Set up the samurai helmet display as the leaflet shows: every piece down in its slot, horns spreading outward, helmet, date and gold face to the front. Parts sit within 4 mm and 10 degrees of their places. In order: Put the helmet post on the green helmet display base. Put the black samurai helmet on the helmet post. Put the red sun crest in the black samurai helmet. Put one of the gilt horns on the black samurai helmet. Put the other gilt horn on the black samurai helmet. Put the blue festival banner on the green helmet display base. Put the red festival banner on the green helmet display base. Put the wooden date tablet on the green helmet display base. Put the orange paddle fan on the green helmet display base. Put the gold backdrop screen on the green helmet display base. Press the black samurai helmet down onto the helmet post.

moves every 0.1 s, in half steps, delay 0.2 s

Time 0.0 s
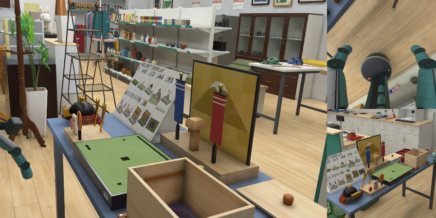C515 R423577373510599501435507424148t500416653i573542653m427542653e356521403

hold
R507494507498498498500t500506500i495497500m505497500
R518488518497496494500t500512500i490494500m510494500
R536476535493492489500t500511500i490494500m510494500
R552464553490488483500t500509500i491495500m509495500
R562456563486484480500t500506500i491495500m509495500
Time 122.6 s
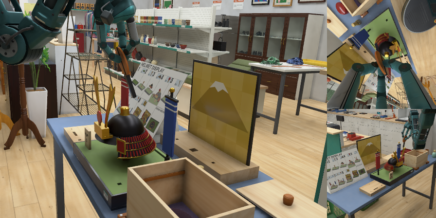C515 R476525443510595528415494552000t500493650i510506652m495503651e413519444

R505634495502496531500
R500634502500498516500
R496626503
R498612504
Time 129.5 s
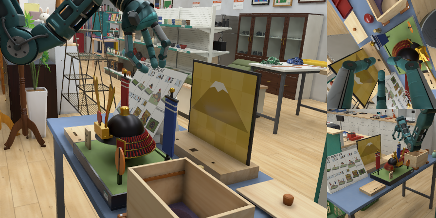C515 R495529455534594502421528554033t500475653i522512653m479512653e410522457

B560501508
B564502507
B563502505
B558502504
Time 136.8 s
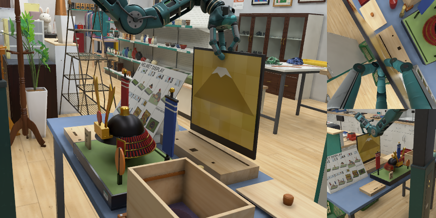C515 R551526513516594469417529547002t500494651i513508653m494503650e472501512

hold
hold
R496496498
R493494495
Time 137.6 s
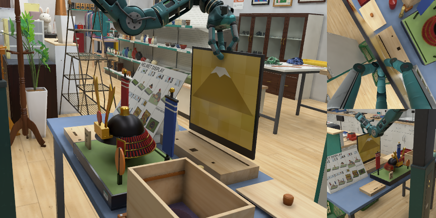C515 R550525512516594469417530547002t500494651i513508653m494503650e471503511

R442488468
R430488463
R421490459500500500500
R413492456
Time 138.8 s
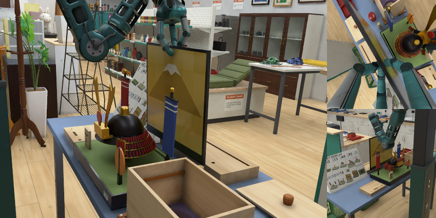C515 R508523491517594470417530547002t500494651i513508653m494503650e443523498

R481504493
R488502496
hold
hold
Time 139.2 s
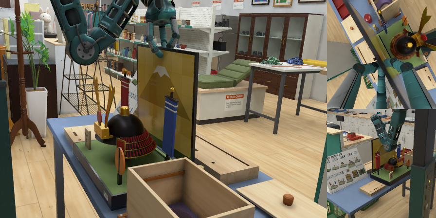C515 R501524488517594470417530547002t500494651i513508653m494503650e438525495

R500498500502500500500
hold
hold
R498500502
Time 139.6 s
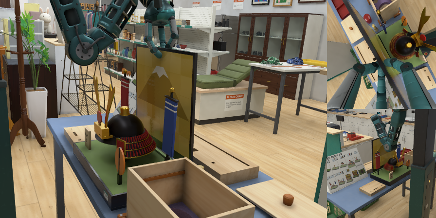C515 R500524488516594470417529547002t500494651i513508653m494503650e437525495

R496502501500502500500
R496506501498504500500
R496508501
R496510501500502500500
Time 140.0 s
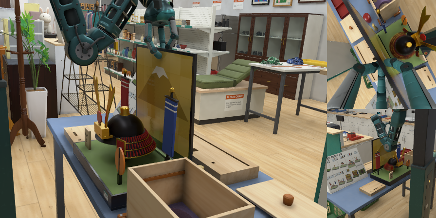C515 R500525488516594471417529547002t500494651i513508653m494503650e437526495

R498510500
R498510500500502500500
R498510500
R498508500
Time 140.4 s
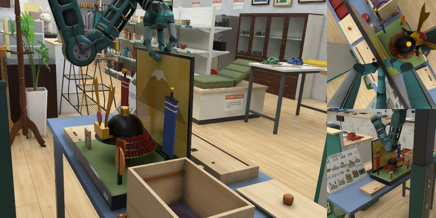C515 R500527488516594470418529549002t500494651i513508653m494503650e435526494

R500506500
R500504500
hold
hold
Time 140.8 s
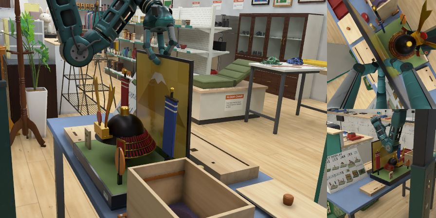C515 R500529488515594470418529549002t500494651i513508653m494503650e434527494

hold
R504508502
R508518503
R510522501
R510520499
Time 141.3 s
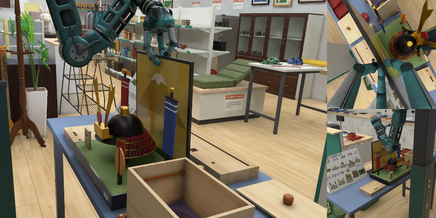C515 R500531488515594470418529549002t500494651i513508653m494503650e433527493

R506516501
R502510500500500498500
R500504502
hold
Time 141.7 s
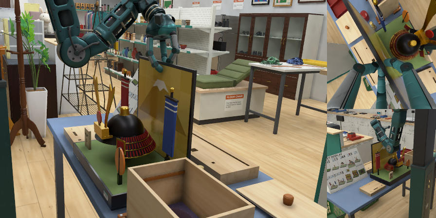C515 R502535488515594469418529549002t500494651i513508653m495503650e432527493

hold
hold
R500500500t500519487i470483477m523487481
Rt500505495i483490489m509495492
Rt500490500i500500497m493504500
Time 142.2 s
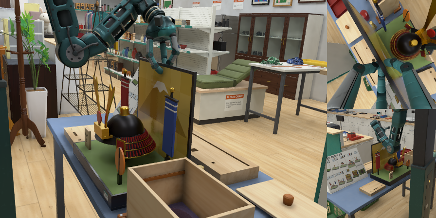C515 R502536489516594469418530549002t500494651i513508653m495503650e431527492

Rt500484501i506503499m486508502
Rt500483502i506504499m485509503
Rt500489502i506504501m487507503
R500500500t500497501i503502501m496502501
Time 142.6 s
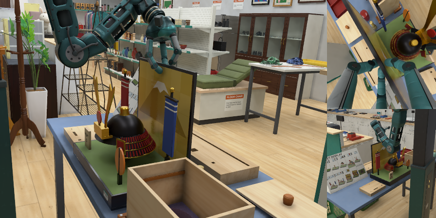C515 R502536489516594470418530549018t500482651i516509651m487508651e431527492

Rt500501500i500500501
Rt500502500m502499500
hold
hold
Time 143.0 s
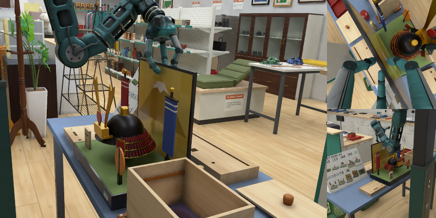C515 R502536489516594470418530549030t500476653i520512653m480512652e431527492

hold
hold
hold
R500484500t500499500i501501500m499500500
R500468500t500494500i506503500m494503500
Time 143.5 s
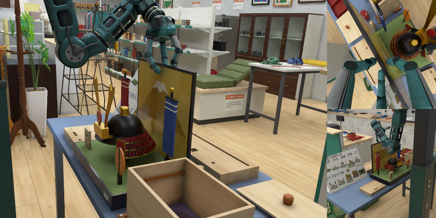C515 R502536489516594470418530549028t500477653i519511653m481511652e431527492

R500448500
R500440500
R500446500
R500462500
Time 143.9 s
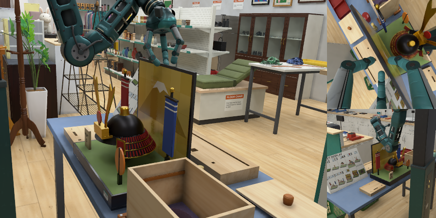C515 R502528489516594470418530549039t500472653i524514653m476514652e435526494

R500480500
R500492500
hold
hold
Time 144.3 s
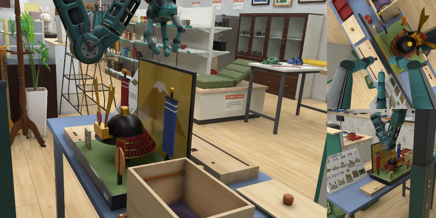C515 R502522489516594470418530549041t500471653i525514653m475514652e441524497

B499500500
B492500503
B478500508
B462500513
B449499517
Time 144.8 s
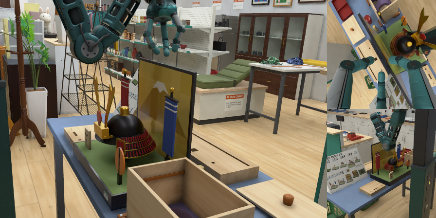C515 R502522488516594469418530549041t500471653i525514653m475514652e440524496

B442499520
B441499521
B446499518
B455499516
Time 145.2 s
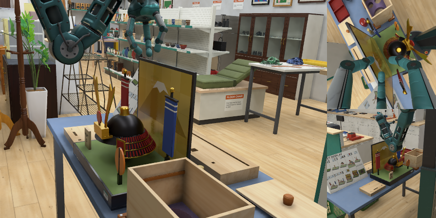C515 R486522480517594470416530545041t500471653i525514653m475515652e425524486

B469500510
B485500504
hold
hold
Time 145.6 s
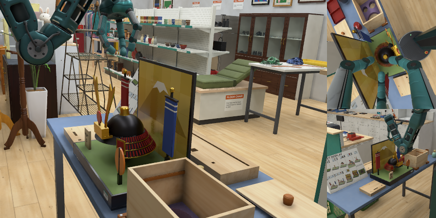C515 R470521471519594471414530542041t500471653i525514653m475515652e410524475

hold
hold
hold
R499516496504496501500t500498500i502501500m499501500
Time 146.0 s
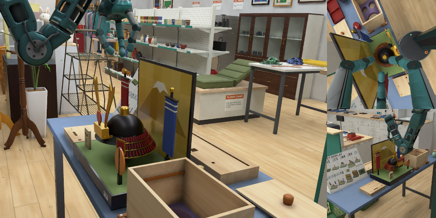C515 R471522472519594471414530541041t500471653i525514653m475515652e409524474

R502540500508492501500
R506570501514486504500
R508592501520482505500
R506602501524480505500
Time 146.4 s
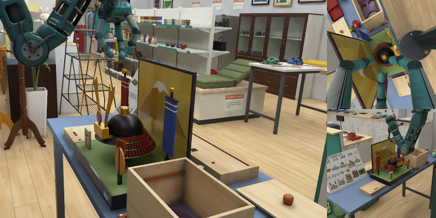C515 R471525471519595474413528540043t500470653i526515653m474515652e407525472

R504598501524480503500
R504576501518484500500
R502552500512488500500
R502526502
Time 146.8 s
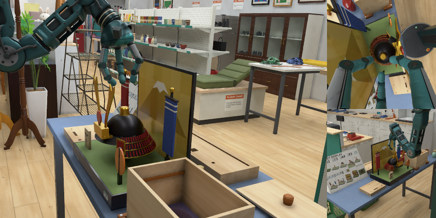C515 R472545472518598491407520531045t500470653i527515653m474515652e394528463

R502510500
hold
hold
R502512500502500500500
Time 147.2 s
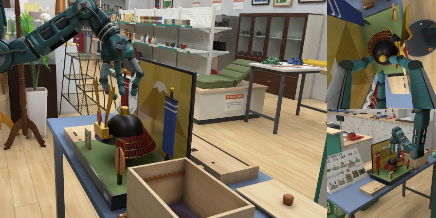C515 R473552472518598497406518527045t500470653i527515653m474515652e390529461

R504528502502498500500
R506544503
R504550501t500503500i497498500m502499500
R502544500t500505500i495497500m504498500
